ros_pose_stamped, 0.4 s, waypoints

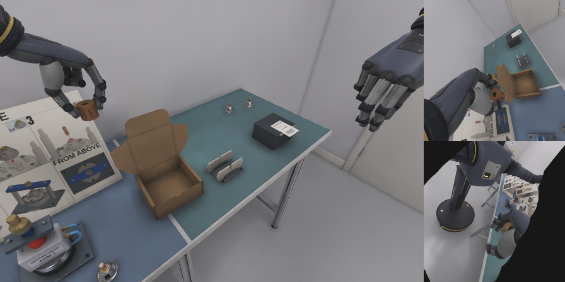R 459 -272 332, 0 0 -100, -55 83 0, 40, tips 15 20 124, 23 74 125, 6 74 126, -10 40 66, -21 40 59. L 466 268 332, 0 0 -100, -86 51 0, 25, tips 16 -26 124, 24 -66 125, 7 -66 125, -10 -43 56, -22 -42 51. Base. Camera 135 5 532, 77 5 -64, 6 -100 0
right_pose: {position: {x: 0.4588, y: -0.2718, z: 0.3322}, orientation: {x: -0.290, y: 0.957, z: 0.001, w: 0.000}}
right_gripper: {position: 0.0395}
right_thumb: {thumb_x: 0.0147, thumb_y: 0.0196, thumb_z: 0.1240}
right_index: {index_x: 0.0232, index_y: 0.0740, index_z: 0.1250}
right_middle: {middle_x: 0.0060, middle_y: 0.0742, middle_z: 0.1257}
right_ring: {ring_x: -0.0102, ring_y: 0.0401, ring_z: 0.0661}
right_little: {little_x: -0.0213, little_y: 0.0395, little_z: 0.0591}
left_pose: {position: {x: 0.4655, y: 0.2680, z: 0.3320}, orientation: {x: 0.494, y: -0.870, z: -0.001, w: 0.001}}
left_gripper: {position: 0.0252}
left_thumb: {thumb_x: 0.0158, thumb_y: -0.0256, thumb_z: 0.1241}
left_index: {index_x: 0.0240, index_y: -0.0657, index_z: 0.1253}
left_middle: {middle_x: 0.0065, middle_y: -0.0660, middle_z: 0.1252}
left_ring: {ring_x: -0.0104, ring_y: -0.0429, ring_z: 0.0560}
left_little: {little_x: -0.0220, little_y: -0.0419, little_z: 0.0509}
base: {forward: 0.0000, left: 0.0000, turn_left: 0.000}

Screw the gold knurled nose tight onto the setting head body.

right_pose: {position: {x: 0.4593, y: -0.2713, z: 0.3320}, orientation: {x: -0.290, y: 0.957, z: 0.000, w: 0.000}}
right_gripper: {position: 0.0394}
right_thumb: {thumb_x: 0.0149, thumb_y: 0.0196, thumb_z: 0.1240}
right_index: {index_x: 0.0232, index_y: 0.0741, index_z: 0.1250}
right_ring: {ring_x: -0.0103, ring_y: 0.0401, ring_z: 0.0656}
right_little: {little_x: -0.0217, little_y: 0.0395, little_z: 0.0584}
left_pose: {position: {x: 0.4659, y: 0.2687, z: 0.3313}, orientation: {x: 0.494, y: -0.869, z: -0.001, w: 0.001}}
left_gripper: {position: 0.0102}
left_thumb: {thumb_x: 0.0172, thumb_y: -0.0386, thumb_z: 0.1211}
left_index: {index_x: 0.0230, index_y: -0.0586, index_z: 0.1233}
left_middle: {middle_x: 0.0060, middle_y: -0.0606, middle_z: 0.1231}
left_ring: {ring_x: -0.0102, ring_y: -0.0428, ring_z: 0.0558}
left_little: {little_x: -0.0216, little_y: -0.0419, little_z: 0.0508}
base: {forward: 0.0005, left: 0.0000, turn_left: -0.142}
